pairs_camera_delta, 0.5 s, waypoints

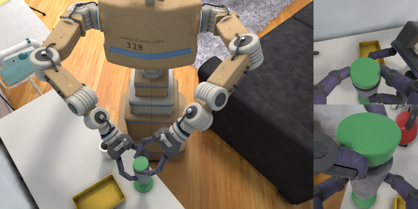R -54 226 858, 59 77 25, -66 63 -40, 42, tips 0 -29 145, 0 30 146. L -48 186 790, -71 64 30, -48 -75 47, 39, tips 0 27 145, 0 -28 146. Base. Camera 1000, 0 -53 -85

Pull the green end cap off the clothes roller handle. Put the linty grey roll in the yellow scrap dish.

R: position x=+1 y=+0 z=-1 rotation rx=+0.0 ry=+0.1 rz=-0.1 grip=-15 thumb thumb_x=+0 thumb_y=+30 thumb_z=-12 index index_x=+0 index_y=-43 index_z=-20 | L: position x=+62 y=-35 z=+7 rotation rx=+0.2 ry=+0.1 rz=-0.1 grip=-15 thumb thumb_x=+0 thumb_y=-31 thumb_z=-13 index index_x=+0 index_y=+44 index_z=-22 | base forward=+0 left=+0 turn_left=+0.0
